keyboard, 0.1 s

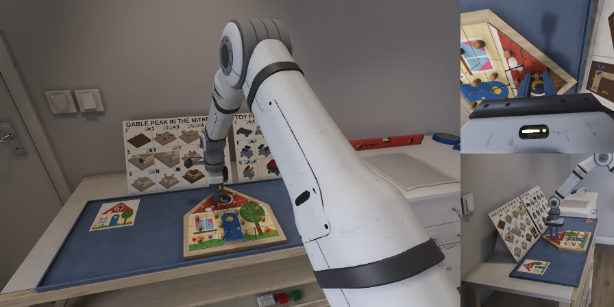R -55 505 626, 1 100 0, -15 0 99, 23. Camera 548, 0 47 89, 100 1 0

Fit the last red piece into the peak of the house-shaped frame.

> d8 r6 s1 z7
